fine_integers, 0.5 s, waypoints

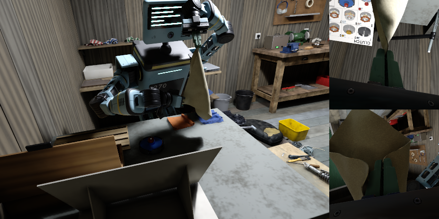R 528 -97 207, -18 93 -31, -98 -20 -1, 2. L 545 -50 455, 64 -28 -71, 39 92 -1, 2. Base. Camera 1261 -553 558, -83 38 -42, 44 89 -7
52796,-9652,20706,-16038,13049,11585,186,54530,-5041,45483,4730,23255,-2008,184,0,0,0

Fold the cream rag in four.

52537,-10395,21388,-16470,13738,10739,0,54514,-4010,44770,3135,23825,-2291,3,0,2,1
